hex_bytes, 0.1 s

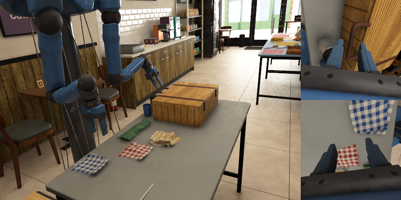R -266 467 917, 8 100 -4, -86 9 50, 61. L 26 482 1619, 46 85 -27, 74 -53 -42, 33. Base. Camera 1451, -3 34 94, 100 7 0

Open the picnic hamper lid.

8008008008008008005A28007FF843800800800A6A800800800
